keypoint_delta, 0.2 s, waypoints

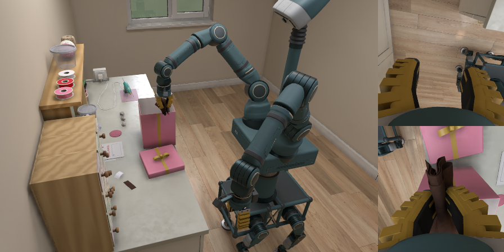R -114 729 1286, 0 100 0, -95 0 -32, 8. L 176 781 632, 0 100 0, -28 0 96, 52. Camera 1038, 1 55 83, 100 -2 0

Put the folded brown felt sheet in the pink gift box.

R486503550495500499504500502 L500500500501500495499500504
